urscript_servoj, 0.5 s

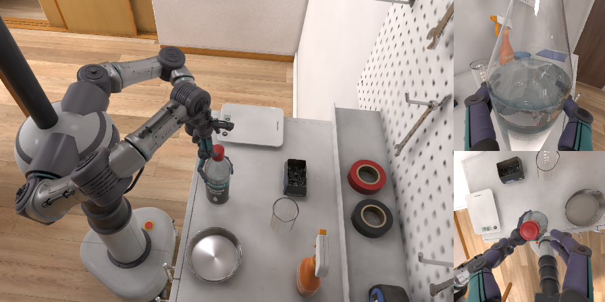R joints 133 8 71 68 -55 -83 152, 385 -2 295, 25 13 -96, -9 -98 -15, 50, tips 0 -31 96, 8 30 97, -8 30 97. L joints 76 46 86 112 -9 7 -4, 390 1 139, 49 -86 -18, -87 -50 1, 62, tips 0 36 96, 8 -38 97, -8 -38 97. Torso joints 277. Camera 462 -508 997, -5 57 -82, 99 11 1
servoj([2.3165, 0.1326, 1.2467, 1.1785, -0.9556, -1.4402, 2.6495]) # right
rq_move(102) # right
set_thumb([0.000, -0.031, 0.096]) # right
set_index([0.008, 0.030, 0.097]) # right
set_middle([-0.008, 0.030, 0.097]) # right
servoj([1.3314, 0.8026, 1.4935, 1.9520, -0.1602, 0.1225, -0.0640]) # left
rq_move(64) # left
set_thumb([0.000, 0.036, 0.096]) # left
set_index([0.008, -0.038, 0.097]) # left
set_middle([-0.008, -0.038, 0.097]) # left
set_torso([0.277])

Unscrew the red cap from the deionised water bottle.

servoj([2.3158, 0.1322, 1.2465, 1.1777, -0.9558, -1.4400, 2.6490]) # right
rq_move(101) # right
set_index([0.008, 0.031, 0.097]) # right
set_middle([-0.008, 0.031, 0.097]) # right
servoj([1.2764, 0.7954, 1.5182, 1.9465, -0.1899, 0.1211, -0.0756]) # left
rq_move(110) # left
set_thumb([0.000, -0.002, 0.086]) # left
set_index([0.008, -0.003, 0.091]) # left
set_middle([-0.008, -0.003, 0.091]) # left
